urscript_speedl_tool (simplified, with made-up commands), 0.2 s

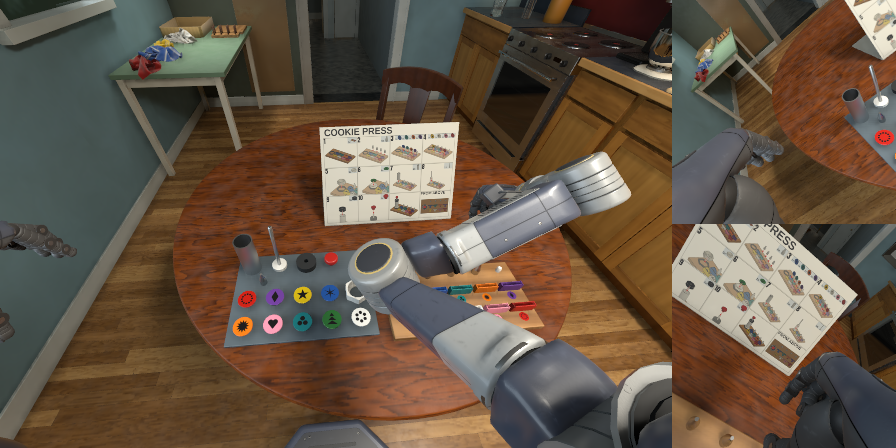R 313 433 400, -2 100 1, -6 -1 100, 20, tips 14 23 124, 15 71 126, 7 44 74, -10 41 66, -22 39 60. L -391 310 179, 0 100 0, 8 0 -100, 96, tips 15 12 123, 21 -106 124, 4 -106 125, -13 -107 122, -28 -104 102. Base. Camera 1391, 0 73 68, 100 0 0

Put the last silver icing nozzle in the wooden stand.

right: speedl(in_tool([0.269, 0.004, -0.061, -0.02, 0.08, 0.08]), a=5)
right: rq_move(202)
right: set_thumb([0.000, 0.000, 0.000])
right: set_index([0.000, 0.000, 0.000])
right: set_middle([0.000, 0.000, 0.000])
right: set_ring([0.000, 0.000, 0.000])
right: set_little([0.000, 0.000, 0.000])
left: speedl(in_tool([-0.002, 0.000, 0.001, 0.00, 0.00, 0.00]), a=5)
left: rq_move(0)
left: set_thumb([0.000, 0.000, 0.000])
left: set_index([0.000, 0.000, 0.000])
left: set_middle([0.000, 0.000, 0.000])
left: set_ring([0.000, 0.000, 0.000])
left: set_little([0.000, 0.000, 0.000])
set_base([0.000, 0.000, 0.00])
